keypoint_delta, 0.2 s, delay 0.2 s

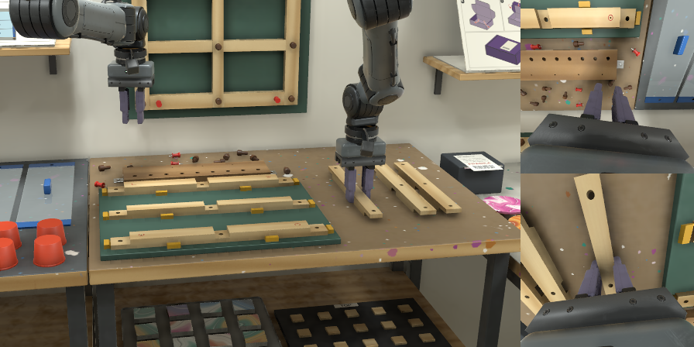R 217 594 1554, 1 100 1, -98 1 -20, 25. L -275 465 1682, 0 100 0, -100 0 0, 22. Base. Camera 608, 1 33 94, 100 -2 0

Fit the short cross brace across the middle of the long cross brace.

R489466496475500494524500504 L500500500
